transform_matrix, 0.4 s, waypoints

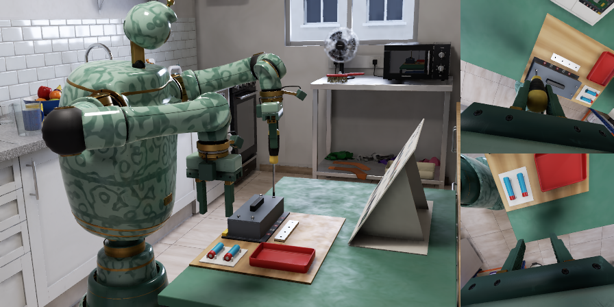R 417 -338 177, 0 1 -100, 99 -11 0, 50. L 455 102 226, 6 -3 -100, 8 -100 3, 29. Base. Camera 768 -1375 568, -28 93 -24, 96 28 -3
right matrix: 0.107 0.994 0.003 0.417 0.994 -0.107 0.007 -0.338 0.007 0.002 -1.000 0.177; gripper: 0.050
left matrix: 0.995 0.083 0.060 0.455 0.085 -0.996 -0.029 0.102 0.057 0.034 -0.998 0.226; gripper: 0.029
base: 0.000 0.000 0.000

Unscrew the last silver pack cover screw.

right matrix: 0.107 0.994 0.003 0.417 0.994 -0.107 0.007 -0.338 0.007 0.003 -1.000 0.177
left matrix: 0.569 0.821 0.040 0.453 0.821 -0.570 0.020 0.105 0.039 0.021 -0.999 0.225; gripper: 0.019
